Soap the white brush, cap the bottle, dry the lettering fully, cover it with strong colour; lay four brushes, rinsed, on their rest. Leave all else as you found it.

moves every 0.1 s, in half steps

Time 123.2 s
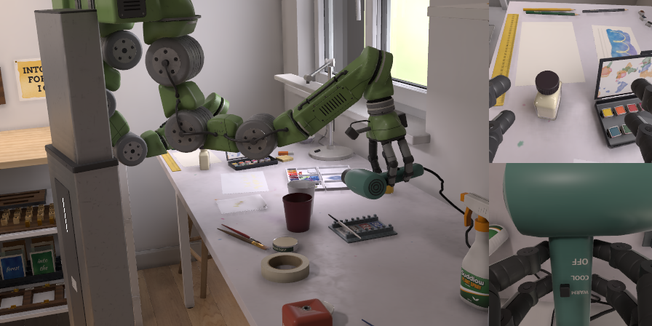C516 R577609588520598493474512596028t518479646i518523646m482523646r482478646e501588609 L465628794490558581598494516109t519563647i518438647m482437646r482563647e404616708

R532456564492500477500 L535460530466496491500
R531458571492496477500 L540466528465498490500
R527460575493496476500 L541472527463500489500
R518464581494494477500 L542474526462502484500
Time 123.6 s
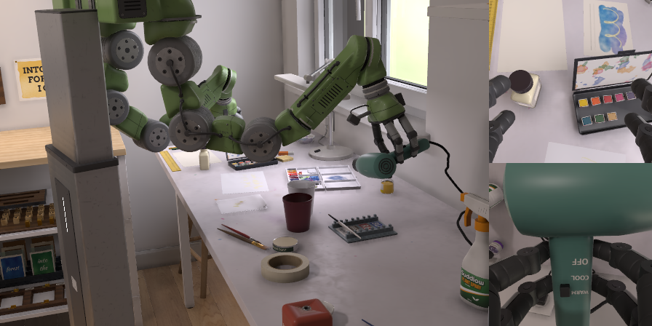C516 R585600604537592487476523594028t518479646i518524646m482523646r482478646e503592617 L474622800494578562598491520109t519563647i518438647m482437646r482563647e420609719

R507470586496492479500 L540476523459502479500
R491478593499490482500 L527476518455502469500
R479486600500488486500 L513474516453500462500
R463494605503484489500e487512524 L494474511451498456500e487466552
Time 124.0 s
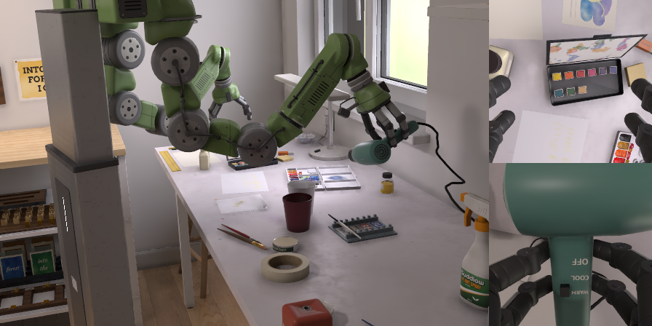C516 R583597625549586489471528592028t518479646i518524646m482523646r482478646e499597626 L481617803516593532594476525109t519563647i518438647m482437646r482563647e427601732

R450502603504482493500 L482474507451498453500
R440512599507482496500 L475476503455496455500
R433518597507482499500 L473480501462494459500
R431522595507482499500 L477484500470496470500
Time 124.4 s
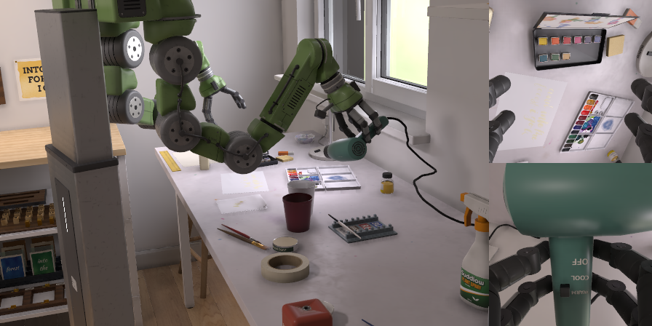C516 R570600648553585499460526588028t518479646i518524646m482523646r482478646e489603632 L477613803545589504582457539109t519563647i518438647m482437646r482563647e421598741

R429524590506484497500 L483490500480498480500
R429526590504488496500
R431528592501492496500 L497500497497500497500
R432530593500496494500
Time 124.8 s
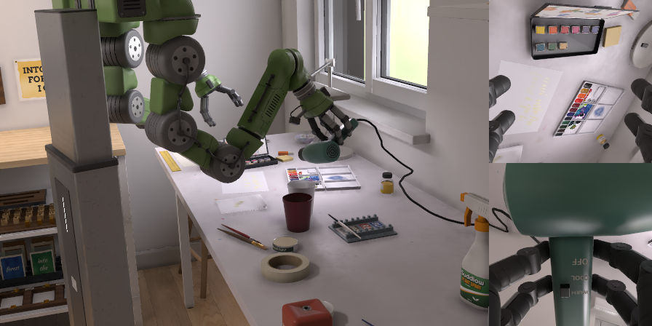C516 R556606668557582505455526585028t518479646i518524646m482523646r482478646e477610636 L475612802551586498579455542109t519563647i518438647m482437646r482563647e419598743

R433528592500498492500 L499498499
R435526590497500489500t500533483m500453471
R436526589496502487500
R439526586496502487500
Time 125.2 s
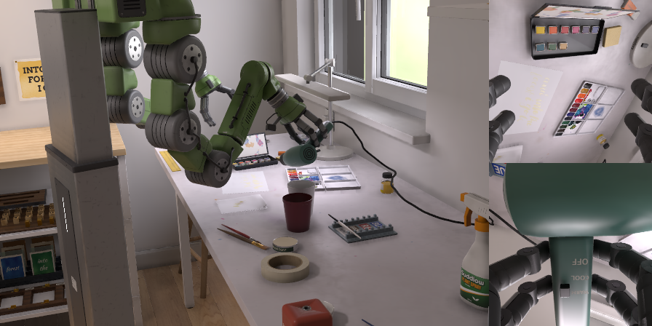C516 R542612689564576501459533585028t518479646i518524646m482523646r482478646e468615640 L475612803550586498579455542109t519563647i518438647m482437646r482563647e419598743

R440526588496504487500
R439526589496506487500
R439528592494506486500
R438530593494508483500
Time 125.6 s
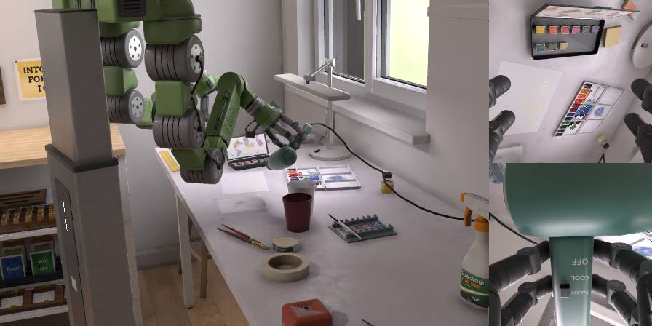C516 R529618709573568494468541585028t518479646i518524646m482523646r482478646e463616648 L475612803550586498579455542109t519563647i518438647m482437646r482563647e419598743

R436530595493508482500
R440526590494508483500
R448522578496506484500
R462516555497504489500
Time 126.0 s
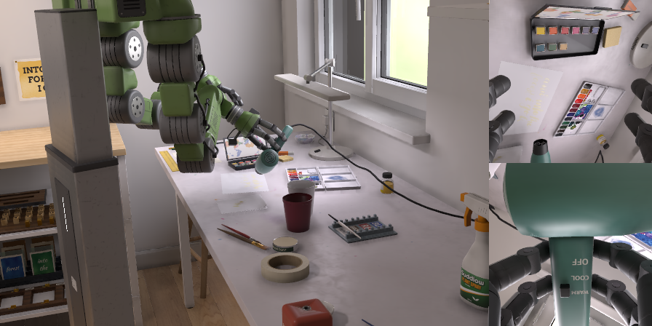C516 R517624728581557485480549585028t518479646i518524646m482523646r482478646e459612662 L475612803550586498579455542109t519563647i518438647m482437646r482563647e419598743

R474510534499502493500
R489504514500500497500
hold
hold
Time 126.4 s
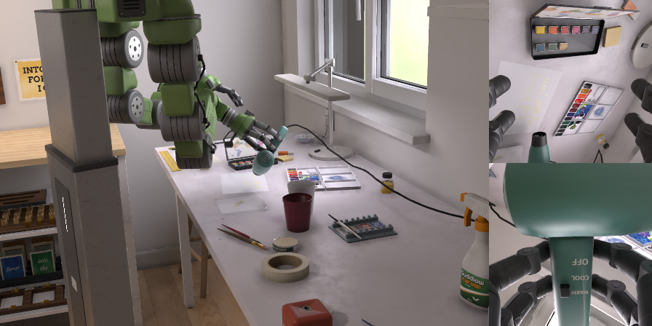C516 R515625731582555484482550585028t518479646i518524646m482523646r482478646e458611666 L475612803550586498579455542109t519563647i518438647m482437646r482563647e419598743

hold
hold
hold
hold
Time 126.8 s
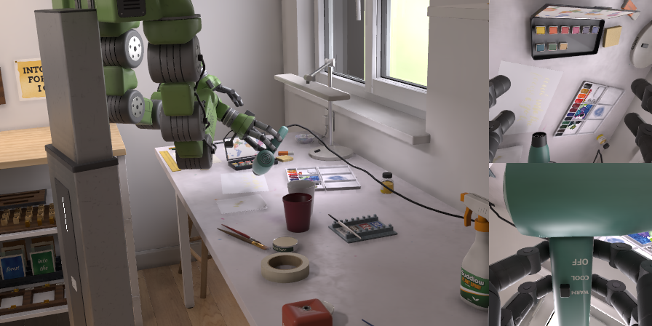C516 R515625731582556485482550585028t518479646i518524646m482523646r482478646e458611666 L475612803550586498579455542109t519563647i518438647m482437646r482563647e419598743

R500498494 L500498494
hold
hold
hold
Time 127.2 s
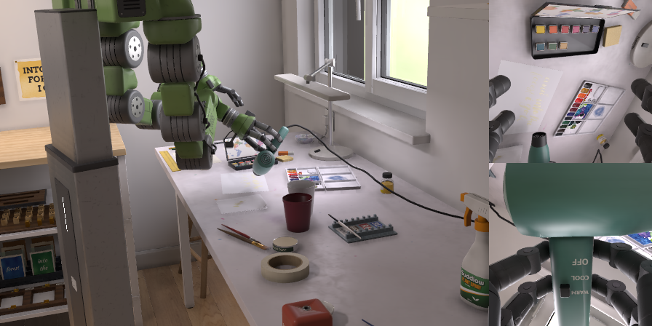C516 R516626730582556485482550585028t518479646i518524646m482523646r482478646e458611666 L476612802550586498579455542109t519563647i518438647m482437646r482563647e419598743

hold
R497496497
R499496496
R499496493
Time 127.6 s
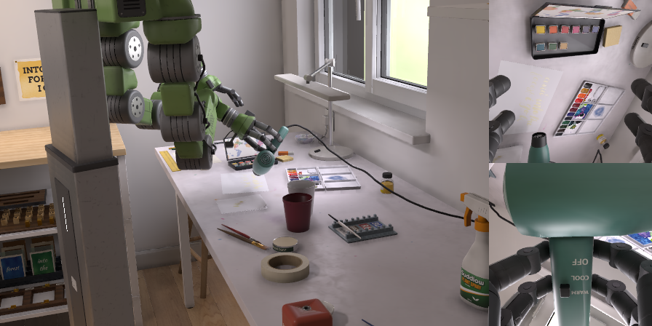C516 R516625730582556485482550585028t518479646i518524646m482523646r482478646e458611666 L476612802550586498579455542109t519563647i518438647m482437646r482563647e419598743

R499496490
R499498487
R499498484
R500498483
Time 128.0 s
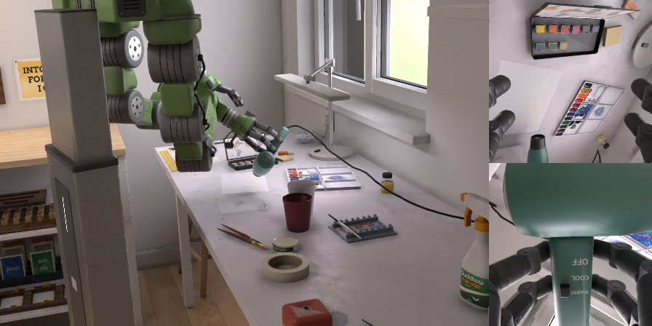C516 R516626728582556485482550585028t518479646i518524646m482523646r482478646e458612664 L476612802550586498579455542109t519563647i518438647m482437646r482563647e419598743

R500496483
R500496480
R499498479
R499498479
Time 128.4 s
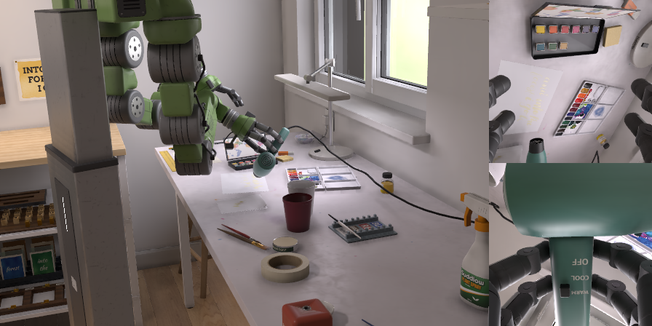C516 R516625724582556485482550585028t518479646i518524646m482523646r482478646e457613660 L476612802550586498579455542109t519563647i518438647m482437646r482563647e419598743

R499498476
R500496477
R500498477
R500496477
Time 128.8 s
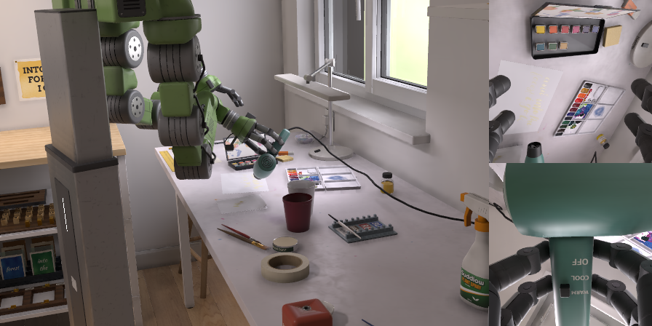C516 R516626719582556485482550585028t518479646i518524646m482523646r482478646e457615656 L476612802550586498579455542109t519563647i518438647m482437646r482563647e419598743

R500498477
R500498480
R499498482
R499496484
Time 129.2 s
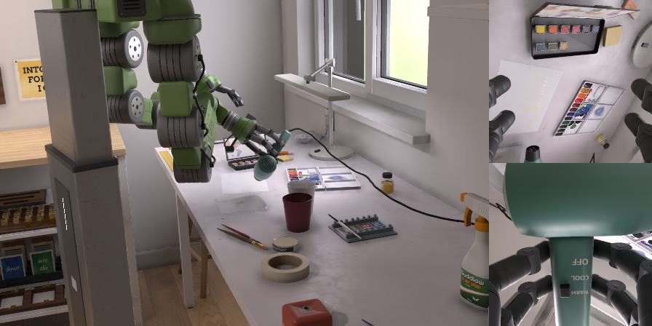C516 R516625715582556485482550585028t518479646i518524646m482523646r482478646e457616653 L476612802550586498579455542109t519563647i518438647m482437646r482563647e419598743

R499498484
R499498487
R499496490
R500496492
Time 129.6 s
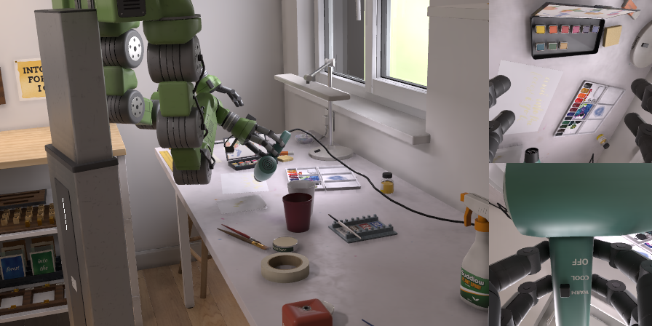C516 R516625713582556485482550585028t518479646i518524646m482523646r482478646e457617651 L476612802550586498579455542109t519563647i518438647m482437646r482563647e419598743

hold
hold
R497498500
R497498503
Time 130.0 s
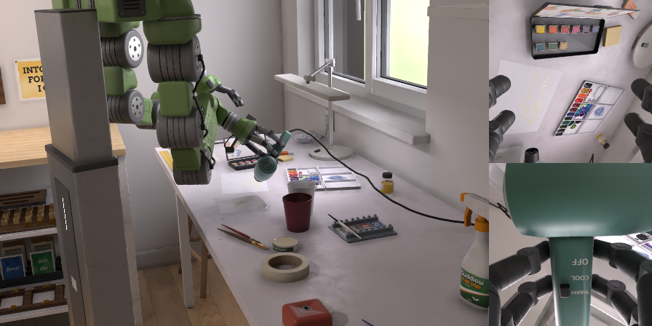C516 R516625713582556485482550585028t518479646i518524646m482523646r482478646e457617651 L476612802550586498579455542109t519563647i518438647m482437646r482563647e419598743

R497498506
R499498507
R499498510
R499496513
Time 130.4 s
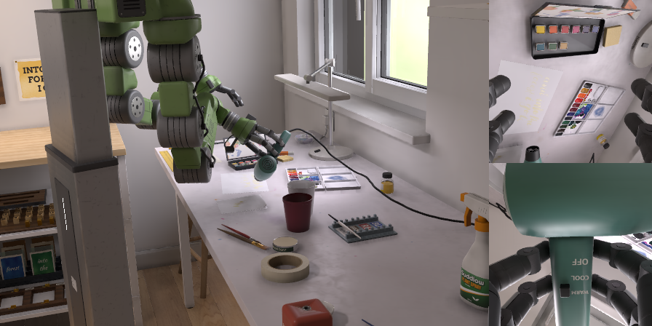C516 R516626716582556485482550585028t518479646i518524646m482523646r482478646e457616653 L476612802550586498579455542109t519563647i518438647m482437646r482563647e419598743

R497496514
R497498514
R497496517
R497496517
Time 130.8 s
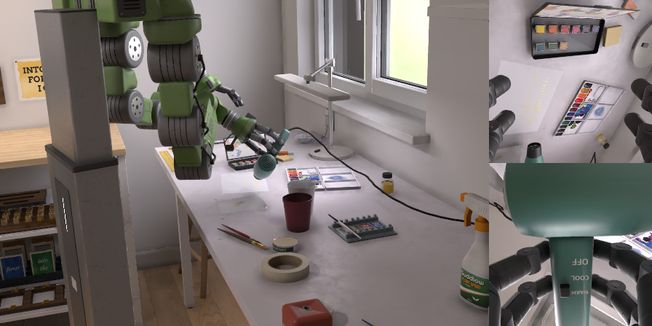C516 R516625720582556484482550585028t518479646i518524646m482523646r482478646e457615656 L476612802550586498579455542109t519563647i518438647m482437646r482563647e419598743

R497498517
R497498517
R499496518
R499496518
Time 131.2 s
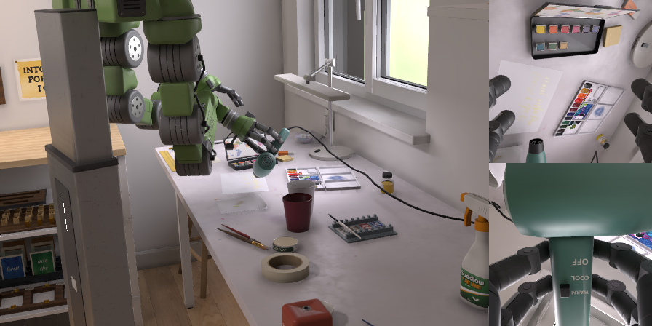C516 R516625724582555484482550585028t518479646i518524646m482523646r482478646e457614660 L476612802550586498579455542109t519563647i518438647m482437646r482563647e419598743

R497496517
R497498514
R497498514t500532484m500453470r500545472
R497498511
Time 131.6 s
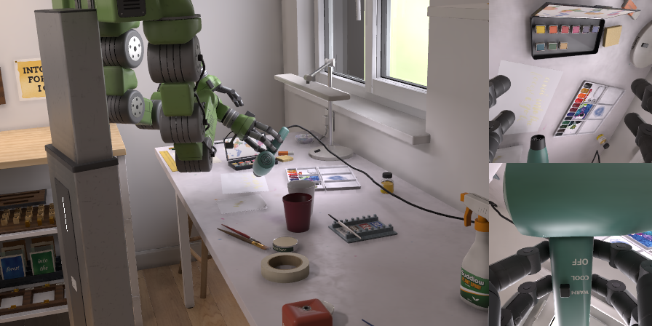C516 R516626728582555484482550584028t518479646i518524646m482523646r482478646e458612663 L476612802550586498579455542109t519563647i518438647m482437646r482563647e419598743

R497496511
R497496508
R497498506
R500498503
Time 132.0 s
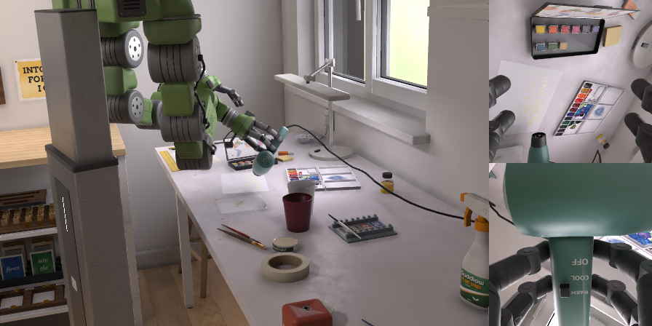C516 R515626730582556484482550585028t518479646i518524646m482523646r482478646e458611665 L476612802550586498579455542109t519563647i518438647m482437646r482563647e419598743

R499496501
hold
hold
hold
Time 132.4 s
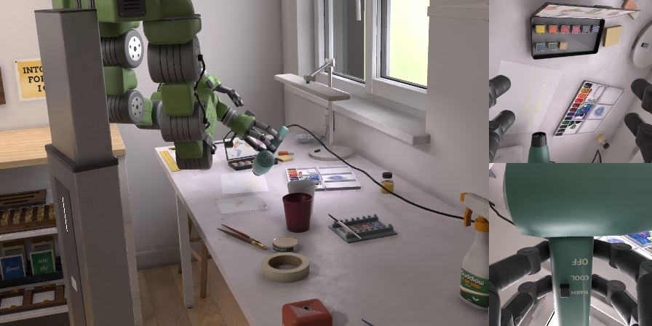C516 R515626731582556485482550585028t518479646i518524646m482523646r482478646e458611666 L476612802550586498579455542109t519563647i518438647m482437646r482563647e419598743

R499496496
R500496494
R499496493
R499498490
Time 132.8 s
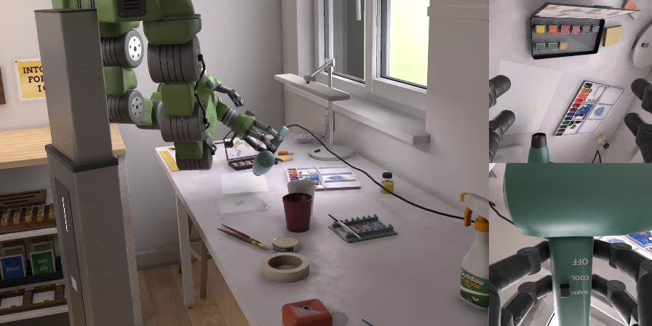C516 R515625730582556485482550585028t518479646i518524646m482523646r482478646e458611665 L476612802550586498579455542109t519563647i518438647m482437646r482563647e419598743

R499498487
R500498486
R500496483
R499496482
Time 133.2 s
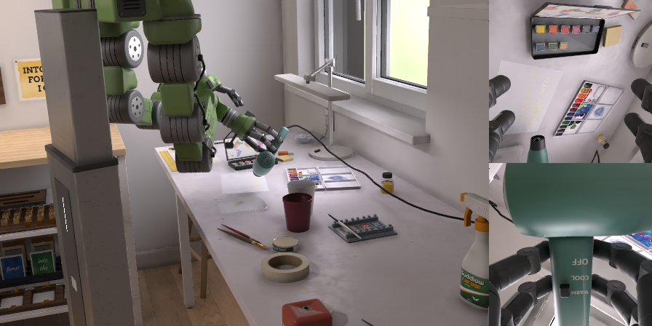C516 R516625727582556485482550585028t518479646i518524646m482523646r482478646e458612663 L476612802550586498579455542109t519563647i518438647m482437646r482563647e419598743

R500498480
R499498479
R499496479
R500498477
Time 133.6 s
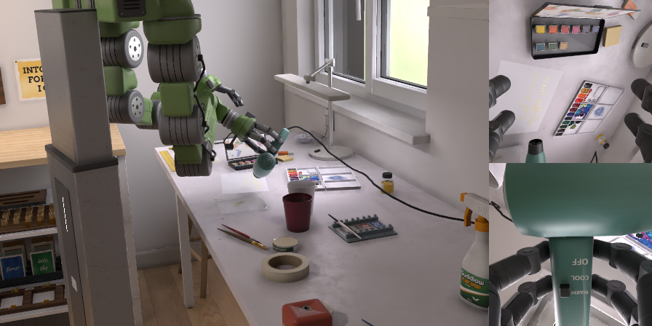C516 R516625723582556485482550585028t518479646i518524646m482523646r482478646e457614659 L476612802550586498579455542109t519563647i518438647m482437646r482563647e419598743

R500498477
R500498477
R500496477
R500498477
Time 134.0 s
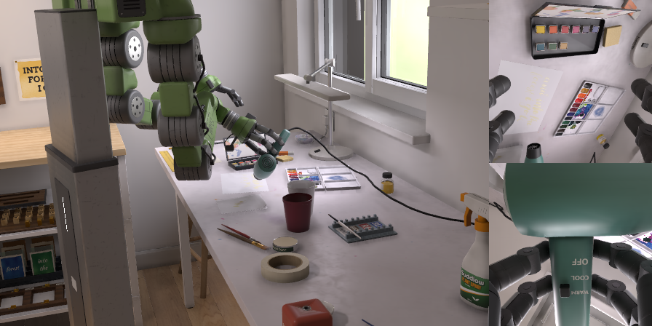C516 R516625718582556485482550585028t518479646i518523646m482523646r482478646e457615655 L476612802550586498579455542109t519563647i518438647m482437646r482563647e419598743

R500496480
R499498482
R499498484
R499498484
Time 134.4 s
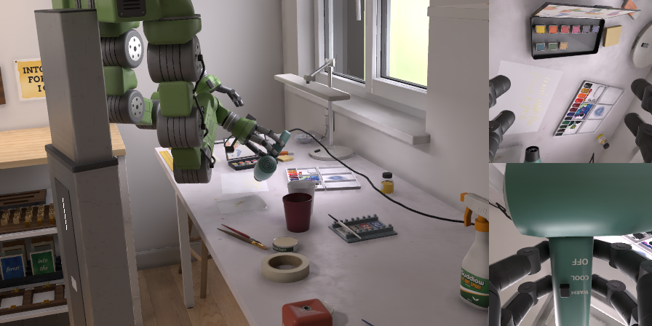C516 R516626715582556485482550585028t518479646i518523646m482523646r482478646e457617652 L476612802550586498579455542109t519563647i518438647m482437646r482563647e419598743

R499496487
R499496490
R500498492
hold
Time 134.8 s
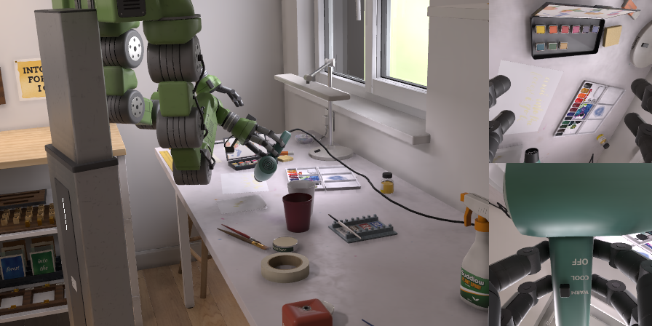C516 R516625713582556485482550585028t518479646i518523646m482523646r482478646e457617651 L476612802550586498579455542109t519563647i518438647m482437646r482563647e419598743

hold
R497498500
R497498503
R497496506
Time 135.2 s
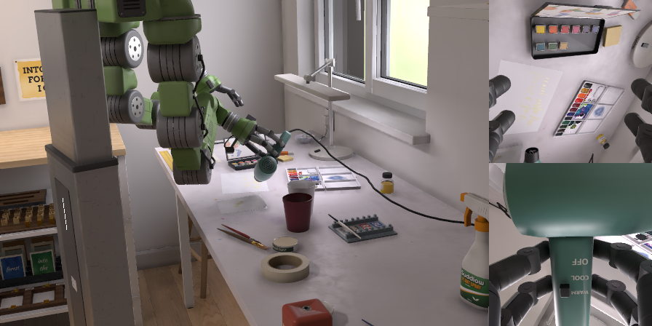C516 R516625714582556485482550585028t518479646i518523646m482523646r482478646e457617651 L476612802550586498579455542109t519563647i518438647m482437646r482563647e419598743

R499496507
R499498510
R499498513
R497496514
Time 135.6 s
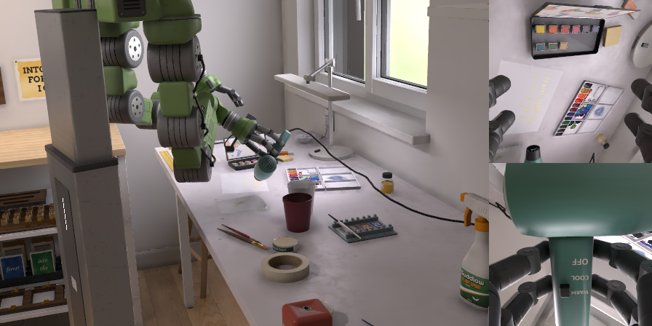C516 R516625717582556484482550585028t518479646i518524646m482523646r482478646e457616653 L476612802550586498579455542109t519563647i518438647m482437646r482563647e419598743

R497496514
R497496517
R497498517
R497498517
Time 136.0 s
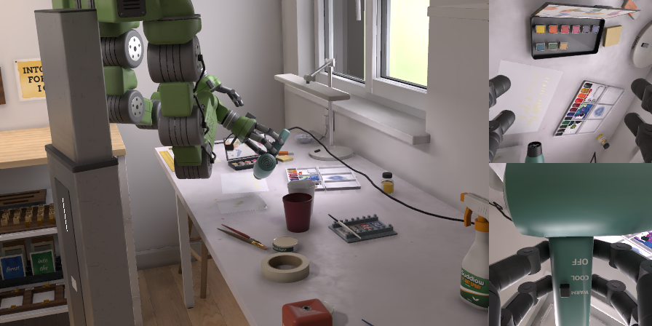C516 R516625721582556484482550585028t518479646i518523646m482523646r482478646e457615657 L476612802550586498579455542109t519563647i518438647m482437646r482563647e419598743

R497496517
R499496518
R499498518
R497498517
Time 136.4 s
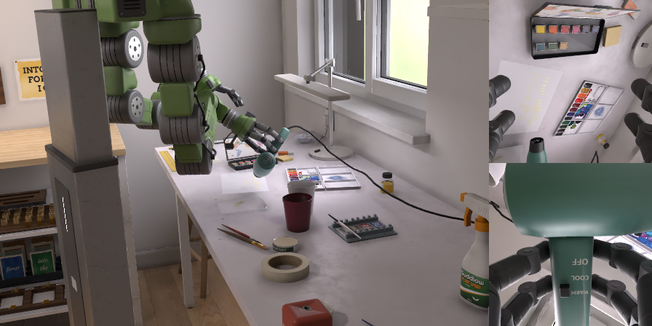C516 R516625725582555484482550585028t518479646i518524646m482523646r482478646e458613661 L476612802550586498579455542109t519563647i518438647m482437646r482563647e419598743

R497498514
R497496514
R497496511
R497496511
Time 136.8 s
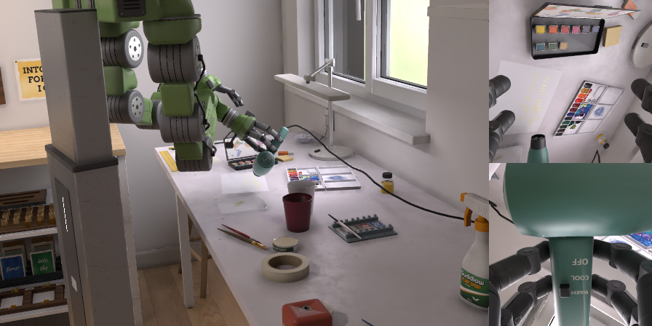C516 R516625729582556484482550585028t518479646i518523646m482523646r482478646e458612664 L476612802550586498579455542109t519563647i518438647m482437646r482563647e419598743

R497496508
R497498506
R500498503
R499496501
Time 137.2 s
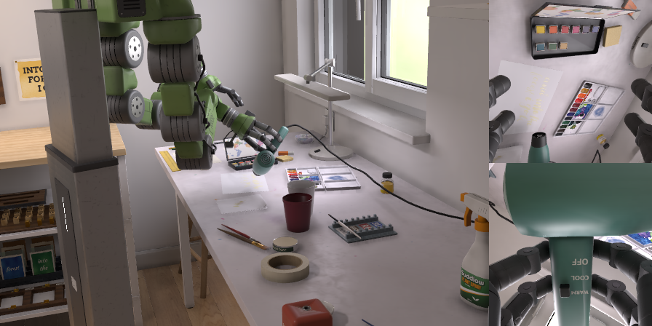C516 R516626730582556484482550585028t518479646i518524646m482523646r482478646e458611666 L476612802550586498579455542109t519563647i518438647m482437646r482563647e419598743

R499496499
hold
hold
hold
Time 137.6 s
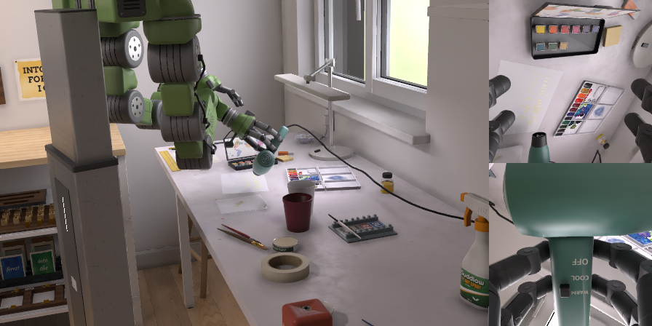C516 R516625730582556485482550585028t518479646i518524646m482523646r482478646e458611666 L476612802550586498579455542109t519563647i518438647m482437646r482563647e419598743

R499496496
R499496493
R499498490
R499498487
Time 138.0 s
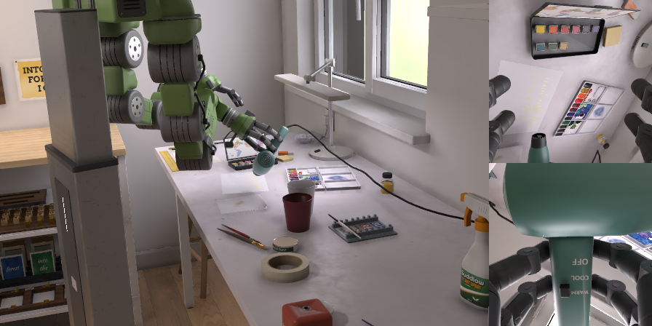C516 R516625729582556485482550585028t518479646i518524646m482523646r482478646e458611665 L476612802550586498579455542109t519563647i518438647m482437646r482563647e419598743

R499498484
R500498483
R500496483
R500496480t500532485m500453469
